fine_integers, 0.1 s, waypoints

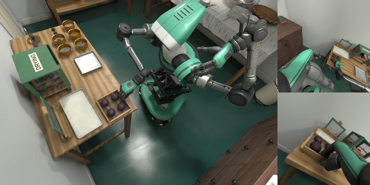R 540 143 24, 36 6 -93, 92 16 36, 3, tips 15 37 124, 25 55 126, 6 56 126, -10 40 61, -21 39 56. L 244 286 432, 45 -63 -63, -66 -72 24, 96, tips 15 12 123, 21 -106 124, 4 -106 125, -13 -107 122, -28 -104 102. Base. Camera 699 576 891, -27 -43 -86, -91 41 8
53989,14335,2382,18544,21988,4119,311,1517,3741,12390,2467,5520,12596,618,5585,12568,-973,4034,6137,-2064,3947,5554,24420,28587,43231,23367,-7604,9429,9600,1503,1197,12309,2111,-10565,12424,395,-10618,12530,-1256,-10691,12154,-2816,-10440,10221,0,0,0

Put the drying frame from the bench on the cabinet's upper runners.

54091,13511,7409,18321,21745,4519,0,1796,5865,11513,2137,4253,12055,542,4396,11931,-971,4084,5816,-2063,3942,5363,24394,28587,43235,23367,-7650,9437,9600,1502,1196,12309,2112,-10563,12425,394,-10616,12531,-1257,-10692,12153,-2816,-10438,10222,-10,-16,-2
